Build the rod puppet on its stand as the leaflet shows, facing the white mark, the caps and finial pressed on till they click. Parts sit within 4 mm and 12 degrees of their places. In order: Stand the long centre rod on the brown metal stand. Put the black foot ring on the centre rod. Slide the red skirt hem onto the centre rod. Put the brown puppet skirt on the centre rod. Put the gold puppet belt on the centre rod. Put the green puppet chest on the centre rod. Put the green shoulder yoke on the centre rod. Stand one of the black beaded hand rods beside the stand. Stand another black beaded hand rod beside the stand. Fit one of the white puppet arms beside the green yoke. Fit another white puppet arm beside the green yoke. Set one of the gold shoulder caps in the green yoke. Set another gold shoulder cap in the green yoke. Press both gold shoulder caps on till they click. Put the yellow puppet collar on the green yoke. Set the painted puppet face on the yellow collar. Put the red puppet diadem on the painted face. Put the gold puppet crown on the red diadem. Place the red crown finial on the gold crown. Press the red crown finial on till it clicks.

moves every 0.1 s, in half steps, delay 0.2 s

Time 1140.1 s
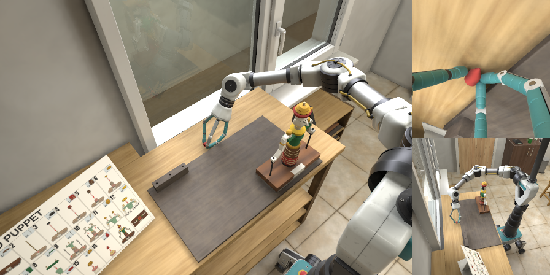C550 R485738436461587469562500421013t500472700i504502700m494503701e599657438

Rt500514496i481489491m520489490
Rt500516495i478488489m522488489
Rt500512496i482490491m518491491
Rt500512497
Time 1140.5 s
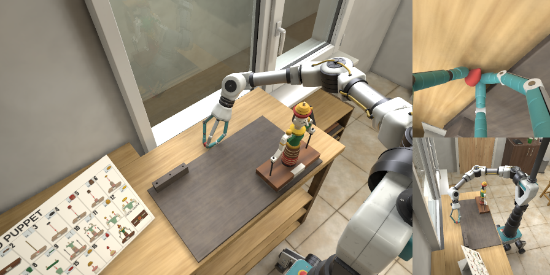C550 R485738436461587469562500421008t500474699i502501699m497502699e599657438

hold
R499494497i484491492
R499480497
R499464497
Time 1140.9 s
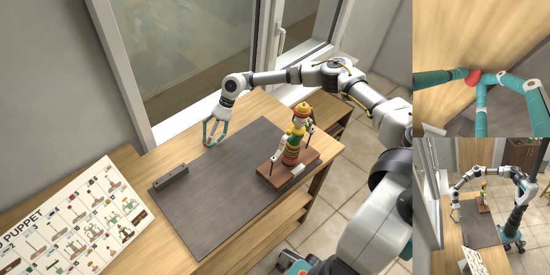C550 R485738436461587469562500421008t500474698i502500699m498502698e599657438

R501450498
R502446497
R502450497
R501458496
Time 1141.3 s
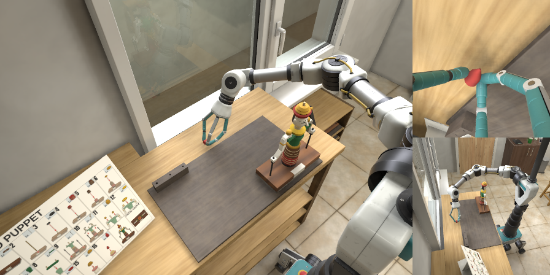C550 R485732436461587469562500421008t500474698i503501699m498502698e600654439

R499472497
hold
hold
hold
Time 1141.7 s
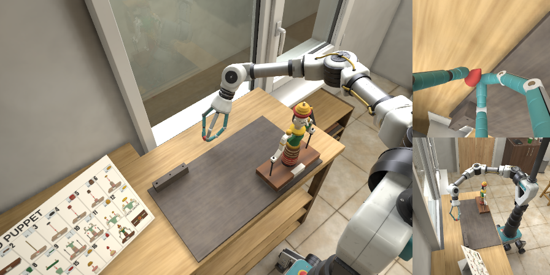C550 R485727436461587469562500421009t500474698i503501699m498502698e601651439

hold
R501474496
R503450495
R507412493
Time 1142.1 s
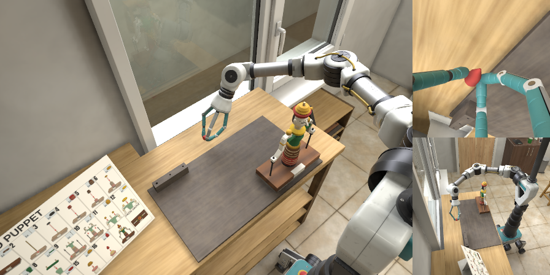C550 R485727436461587469562500421008t500474698i503501699m498502698e601651439

R518386488498502499500
R531364482493508496500e536436507
R545358475486516493500e543434507
R558366471469532485500e554444505
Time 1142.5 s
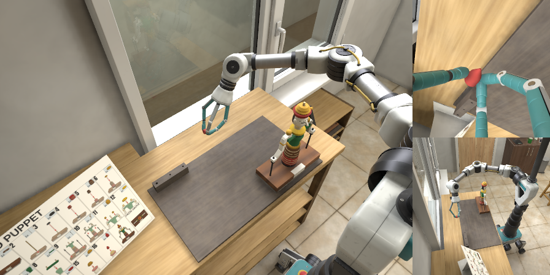C550 R487714435460586469561500421008t500474698i503501699m498502698e603646440

R564380468455548477500
R570398467445558471500t500513497i481490491m517490492
R571410465440562468500t500515496i479488489m519489491
R575420463439560465500t500517496i477487488m521487490
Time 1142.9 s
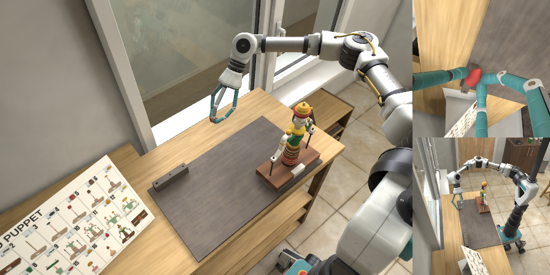C550 R496693430461584462545482412008t500474698i503501699m498502698e611636441

R575426463440560460500t500518495i475487487m522487488
R575432463439558458500
R572434464439556455500
R572436464439554450500t500515496i478488489m520488490
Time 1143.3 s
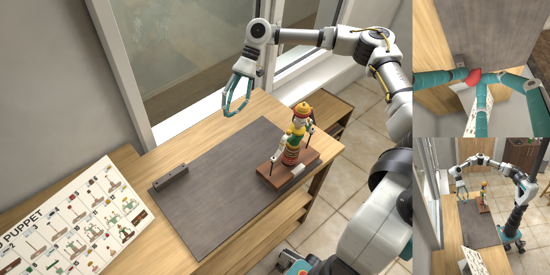C550 R508680424461577449508448415008t500474698i504501699m498501698e621633441

R572438464440552449500t500513497i480489490m517490492e552488494
R569440464442550447500i481490491m516490492e553490492
R569440464441548444500t500512497i482491491m515491493e555490489
R571440465442546443500
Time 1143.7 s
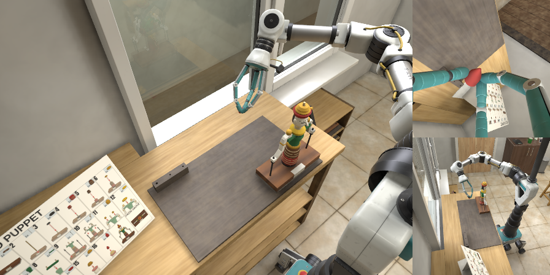C550 R521668417463567435463426444008t500474698i503501700m498502698e633631440

R572438464443542438500
R573438462444540436500
R574436460443538434500
R577436460444536432500
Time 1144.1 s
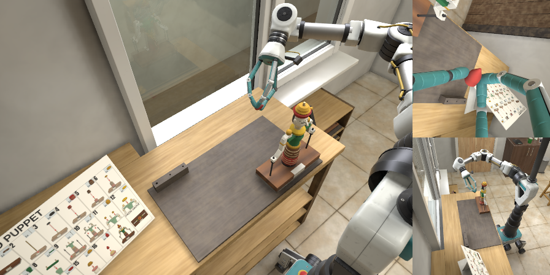C550 R532658411466556425430432481008t500474698i503501699m498502698e642629438

R577434460445532430500
R576440461449528433500
R570450462452524435500
R565466464460520445500
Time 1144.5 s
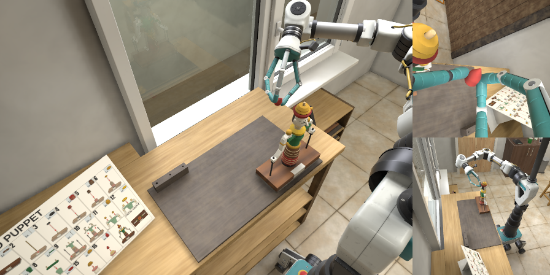C550 R545648405469544416409462513009t500474698i504501699m498502699e651629435

R558480466469514456500e550500478
R545504472480508472500
R531520482
R515522488
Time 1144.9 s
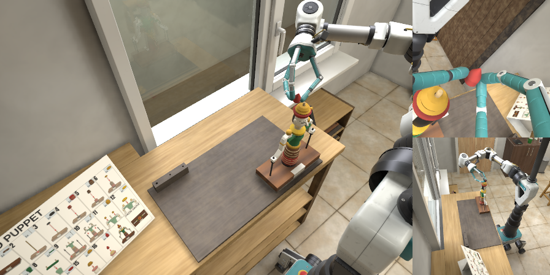C550 R555643400471536411404491527008t500474698i503501699m498502699e659630432

R506514494
hold
hold
hold
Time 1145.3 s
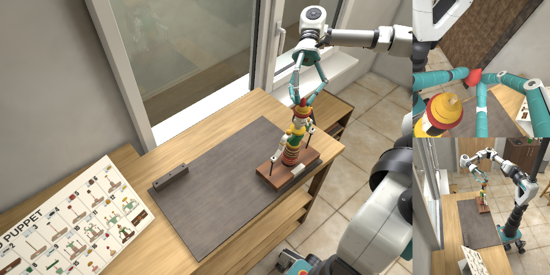C550 R557646399472534410404493528009t500474698i503501699m498502699e661631431

hold
hold
hold
hold
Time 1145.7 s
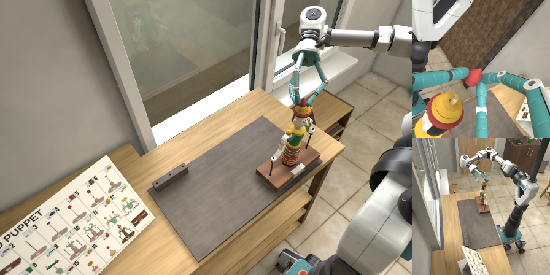C550 R557646399472535410404493528008t500474698i503501699m498502699e661631431

R498500496
hold
hold
hold
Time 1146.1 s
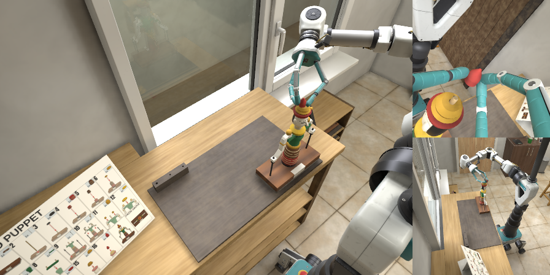C550 R557647399472535410404493528009t500474698i503501699m498502699e660631431

hold
R501498498
R503498502
R507498507503500499500
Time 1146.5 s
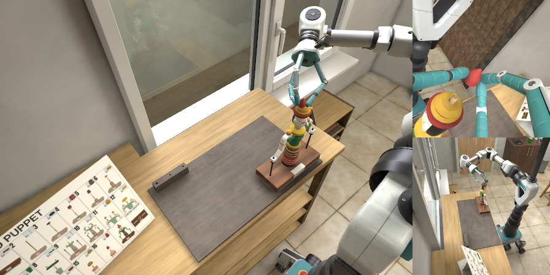C550 R557647399472535410404493528009t500474698i503501699m497501699e660631431

R509498508
R508498510
R508498510503500499500
R508498510
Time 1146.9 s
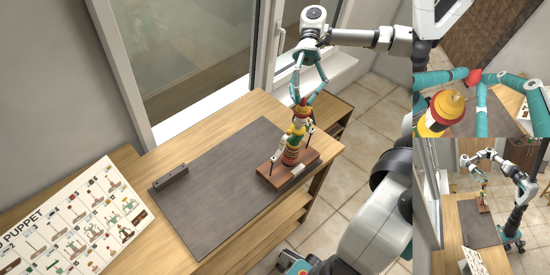C550 R558647401472535411404493528008t500474698i503501699m498502699e661631431

R509498508503500499500
R509498508
R508498510503500499500
R508498510
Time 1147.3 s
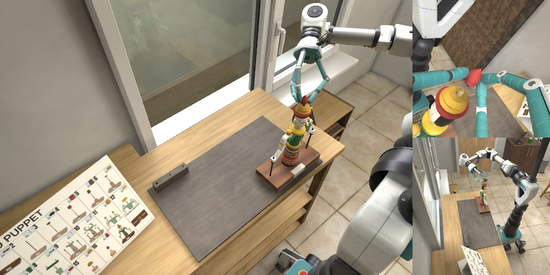C550 R559647402472536411404493527009t500474698i503501699m497502699e661631431

R508498510503500499500
R506500506
R503502502
R500506500
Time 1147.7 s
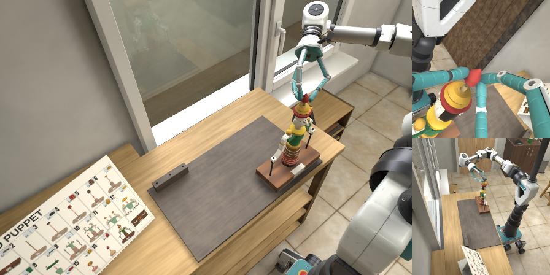C550 R560647405472538412404493528008t500474698i503501699m498502699e661631430

R499510497
R499512497
R499514497
R499512497
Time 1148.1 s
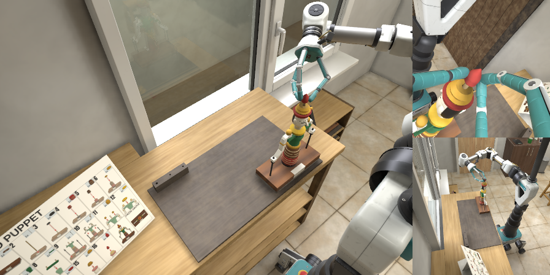C550 R560649405472538412404493527009t500474698i503501699m497502699e662631430

R499510497
hold
R501502496
hold
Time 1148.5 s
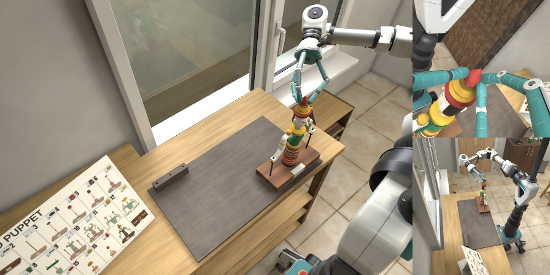C550 R560651405472538412404493528008t500474698i503501699m498502699e662632430

hold
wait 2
Rt500507499i490495496m509495496
Rt500501500i499499500m501499500
Rt500499500i501500500m499500500
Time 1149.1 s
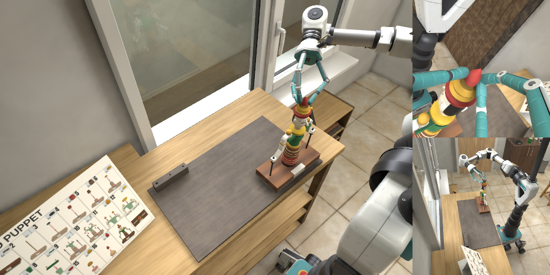C550 R560651405472538412404493528008t500474698i503501699m497502699e662632430

Rt500499500i501500500m499501500
Rt500498499i502501499m498501499
Ri502501499m498501499
Rt500492500i509506500m490505500
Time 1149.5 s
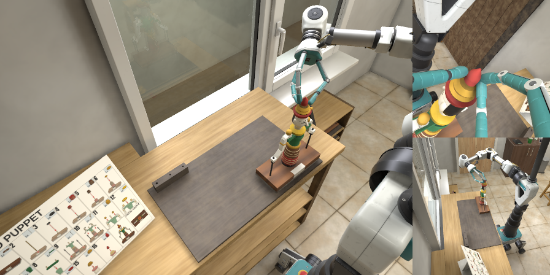C550 R560651405472538412404493528013t500472699i505503700m495503699e662632430

Rt500489501i517510500m483510500
Rt500493501i517510500m483510500
Rt500499501m489506501
R499490497t500502501
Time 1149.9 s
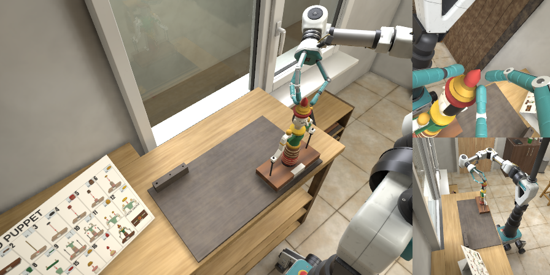C550 R560651405472538412404493528041t500462699i518511699m482511699e662632430

R499476497t500503500
R497462498t500504500
R490456501t500504500
R483462503t500504500
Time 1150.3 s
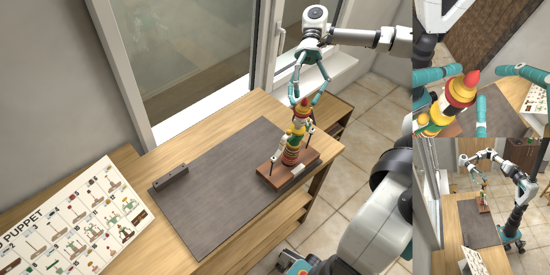C550 R560649405472538412404493527050t500464700i525515699m474515700e661631431

R478476507t500504500
R480492506t500503500
R486506503
R494516498
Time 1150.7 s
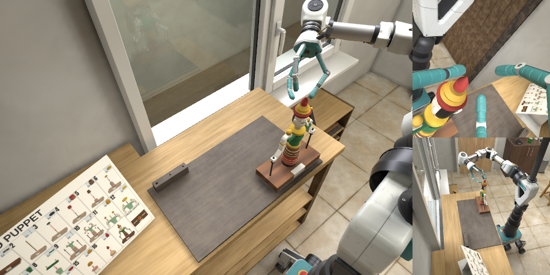C550 R558644406472538412404493527047t500469700i525515699m474515700e658630432

R498524496
R499522494
R498520496
hold
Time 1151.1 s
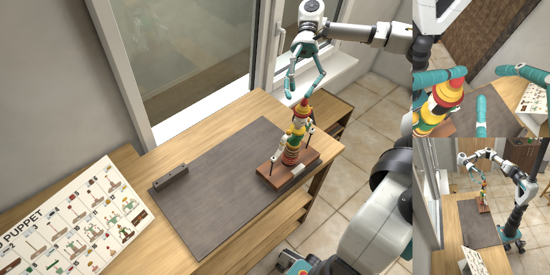C550 R557646407472537412404493527045t500471699i525515699m474515700e658630432

hold
R499506497t500497501e505496496
R499486497
R499472497t500496501
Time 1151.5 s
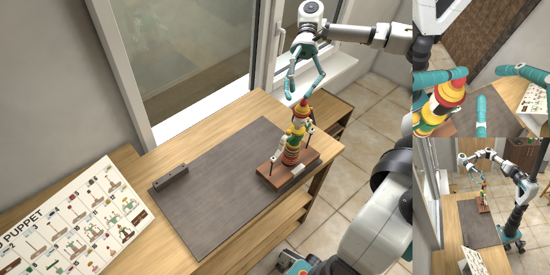C550 R557646407472537411404494528045t500473699i525515699m474515700e657630432

R499464494t500499500
Rt500501500
hold
hold
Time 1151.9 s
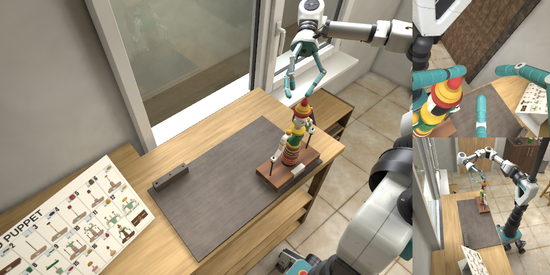C550 R557644407472538412404493528047t500469700i525515699m474515700e657629432

hold
R501482498
R504468505
R507452522
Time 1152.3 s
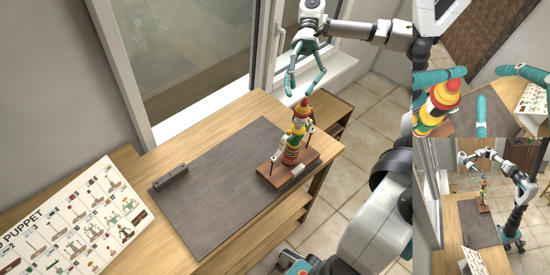C550 R557643407472538412404493528046t500470700i525515699m474515700e657628432

R513446538
R516446552e483480503
R519452555e483480503
R516460549
